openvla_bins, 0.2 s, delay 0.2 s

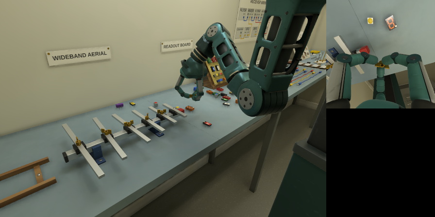R 115 -39 716, 2 89 45, 98 7 -19, 13, tips 0 -16 136, 11 6 136, -14 8 136. Base. Camera 368, 0 -90 -44

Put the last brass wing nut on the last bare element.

110 139 124 130 110 117 1 128 128 128 128 128 128 128 128 128 128 128 128
